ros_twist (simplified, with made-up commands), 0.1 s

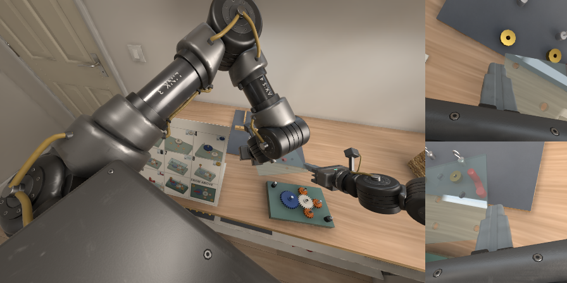R 562 -104 911, 52 57 -64, 69 -72 -8, 0. L 488 100 912, 45 20 -87, 57 -81 11, 0. Base. Head 33 49. Camera 116 44 1391, 55 36 -75, 55 -83 0

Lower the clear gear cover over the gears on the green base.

right_twist: {linear: {x: 0.000, y: 0.000, z: 0.000}, angular: {x: 0.00, y: 0.00, z: 0.00}}
right_gripper: {position: 0.000}
left_twist: {linear: {x: 0.000, y: 0.000, z: 0.000}, angular: {x: 0.00, y: 0.00, z: 0.00}}
left_gripper: {position: 0.000}
cmd_vel: {linear: {x: 0.000, y: 0.000}, angular: {z: 0.00}}
head: {pan: 0.00, tilt: 0.00}
